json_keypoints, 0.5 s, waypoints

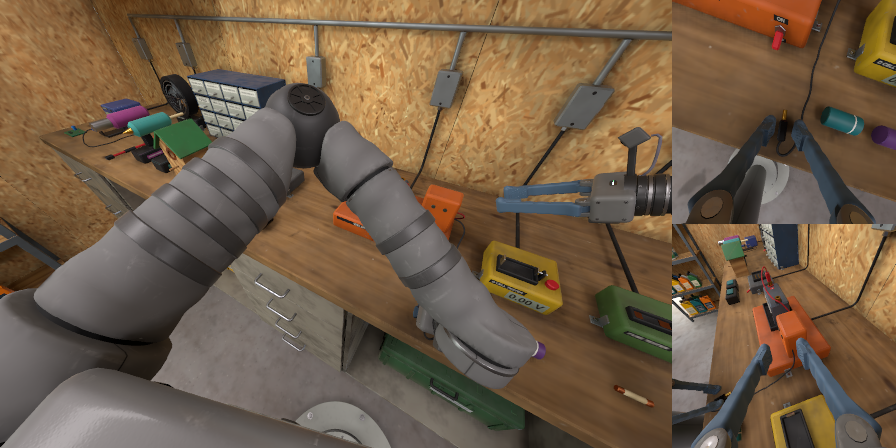R 551 -263 229, 43 75 -50, 87 -50 1, 40. L 352 -143 34, 50 -6 -87, -12 -99 0, 27. Camera 100 18 530, 69 15 -70, 22 -98 0
{"right": {"points": [499.0, -352.5, 289.7, 525.2, -247.8, 229.3, 576.9, -277.6, 229.7]}, "left": {"points": [292.7, -135.9, 137.8, 349.3, -165.9, 33.7, 354.9, -119.4, 33.9]}}

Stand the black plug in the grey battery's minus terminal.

{"right": {"points": [499.1, -352.3, 289.8, 525.3, -247.6, 229.4, 577.0, -277.3, 229.7]}, "left": {"points": [293.8, -135.4, 124.1, 352.0, -152.4, 20.0, 354.4, -132.5, 20.1]}}
